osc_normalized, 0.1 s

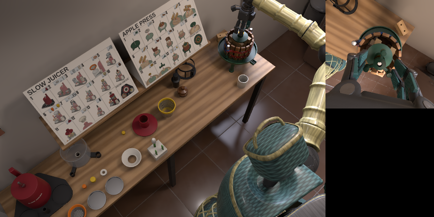R 820 -533 1039, 1 0 -100, 35 -94 0, 70. Base. Camera -47 446 2323, 45 -22 -87, -52 -85 -5

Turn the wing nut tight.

[-0.004, 0.003, -0.002, 0.011, 0.008, -0.326, 0.03, 0.000, 0.000, 0.000]
